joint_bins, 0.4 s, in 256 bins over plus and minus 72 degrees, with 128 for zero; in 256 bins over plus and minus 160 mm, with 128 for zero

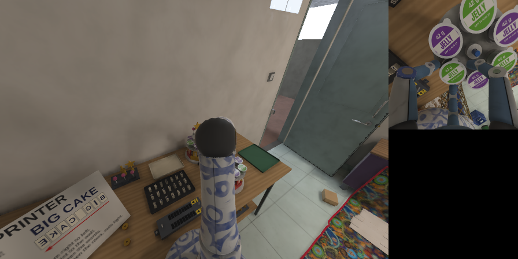R joints 15 21 -32 112 9 44 104, 369 -305 160, 1 -13 -99, -90 -43 5, 59, tips 0 -38 147, 33 19 147, -33 19 146. Torso joints 525. Base. Camera 18 106 769, 72 -42 -55, -50 -87 0

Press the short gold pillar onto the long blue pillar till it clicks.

119 120 131 123 124 139 129 82 128 133 128 124 125 128 132 126 128 128 128 128 128
